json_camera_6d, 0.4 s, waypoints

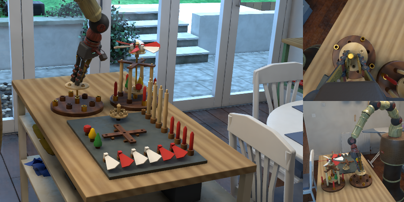R -312 -95 2094, -37 78 51, 57 -25 79, 20. Base. Camera 1561, 5 -94 -33
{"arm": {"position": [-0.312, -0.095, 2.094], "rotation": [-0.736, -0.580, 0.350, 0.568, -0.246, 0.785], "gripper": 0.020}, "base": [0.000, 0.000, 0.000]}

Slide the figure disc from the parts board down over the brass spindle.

{"arm": {"position": [-0.314, -0.055, 2.108], "rotation": [-0.736, -0.579, 0.351, 0.570, -0.250, 0.783], "gripper": 0.015}, "base": [0.000, 0.000, 0.000]}
